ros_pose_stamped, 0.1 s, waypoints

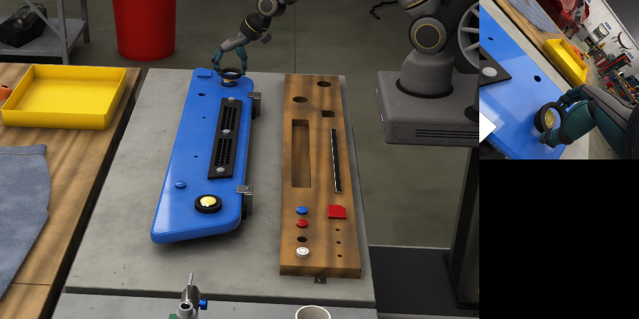R 578 -84 68, 0 0 -100, 100 -1 0, 52, tips 13 6 105, 18 70 105, 3 70 105. Base. Camera 453 1943 969, 4 -86 -50, -100 -6 2
pose: {position: {x: 0.5777, y: -0.0844, z: 0.0685}, orientation: {x: -0.709, y: -0.705, z: -0.001, w: 0.002}}
gripper: {position: 0.0519}
thumb: {thumb_x: 0.0127, thumb_y: 0.0058, thumb_z: 0.1046}
index: {index_x: 0.0179, index_y: 0.0703, index_z: 0.1051}
middle: {middle_x: 0.0032, middle_y: 0.0703, middle_z: 0.1051}
base: {forward: 0.0000, left: 0.0000, turn_left: 0.000}

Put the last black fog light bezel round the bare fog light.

pose: {position: {x: 0.5813, y: -0.0822, z: 0.0676}, orientation: {x: -0.708, y: -0.706, z: 0.000, w: 0.002}}
gripper: {position: 0.0378}
thumb: {thumb_x: 0.0137, thumb_y: 0.0177, thumb_z: 0.1046}
index: {index_x: 0.0177, index_y: 0.0632, index_z: 0.1045}
middle: {middle_x: 0.0033, middle_y: 0.0651, middle_z: 0.1044}
base: {forward: 0.0000, left: -0.0007, turn_left: 0.000}
